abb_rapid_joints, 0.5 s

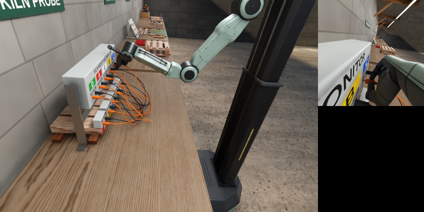R joints -1 28 86 -51 -88 95, 744 -159 218, 47 -24 -85, -11 -97 21, 0, tips 21 41 129, 25 67 131, 8 54 76, -13 52 68. Torso joints 749. Base. Camera 491 939 622, -3 -85 -53, -100 0 6
MoveAbsJ [-1.5,28.3,85.8,-51.4,-87.7,94.6], vmax, fine, tool0;
g_MoveTo 0.0;
Set_thumb [20.8,41.4,128.7];
Set_index [24.7,66.6,131.1];
Set_middle [8.4,54.4,76.0];
Set_ring [-13.4,52.1,67.7];
Set_torso [748.9];
Set_base [0.0,0.0,0.0];

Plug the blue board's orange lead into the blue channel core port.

MoveAbsJ [-1.4,29.4,83.9,-51.4,-87.3,95.2], vmax, fine, tool0;
Set_thumb [25.5,66.9,113.6];
Set_index [30.0,42.6,113.7];
Set_middle [8.4,54.3,76.1];
Set_ring [-13.4,52.2,67.7];
